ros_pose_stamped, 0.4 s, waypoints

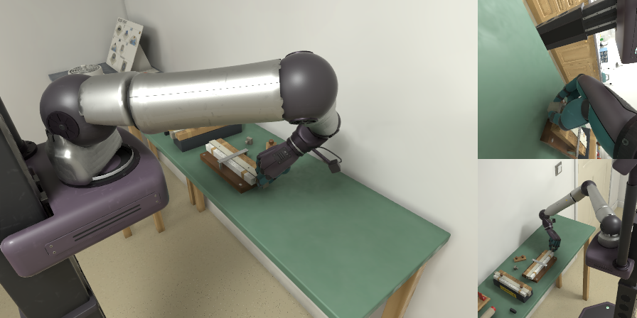R 453 -16 39, 3 50 -86, -100 6 0, 8, tips 15 31 124, 15 62 125, 7 45 64, -10 43 57, -22 41 52. Base. Camera -29 -531 594, 50 66 -56, 77 -63 -5
pose: {position: {x: 0.4531, y: -0.0161, z: 0.0394}, orientation: {x: -0.663, y: 0.701, z: 0.180, w: 0.189}}
gripper: {position: 0.0078}
thumb: {thumb_x: 0.0154, thumb_y: 0.0305, thumb_z: 0.1241}
index: {index_x: 0.0153, index_y: 0.0621, index_z: 0.1253}
middle: {middle_x: 0.0066, middle_y: 0.0445, middle_z: 0.0636}
ring: {ring_x: -0.0098, ring_y: 0.0428, ring_z: 0.0565}
little: {little_x: -0.0216, little_y: 0.0413, little_z: 0.0516}
base: {forward: 0.0000, left: 0.0000, turn_left: 0.000}

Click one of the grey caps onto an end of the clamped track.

pose: {position: {x: 0.4554, y: -0.0101, z: 0.0394}, orientation: {x: -0.666, y: 0.700, z: 0.177, w: 0.187}}
gripper: {position: 0.0000}
thumb: {thumb_x: 0.0154, thumb_y: 0.0383, thumb_z: 0.1222}
index: {index_x: 0.0164, index_y: 0.0539, index_z: 0.1230}
middle: {middle_x: 0.0066, middle_y: 0.0455, middle_z: 0.0626}
ring: {ring_x: -0.0100, ring_y: 0.0422, ring_z: 0.0569}
little: {little_x: -0.0213, little_y: 0.0413, little_z: 0.0516}
base: {forward: 0.0001, left: 0.0003, turn_left: 0.000}
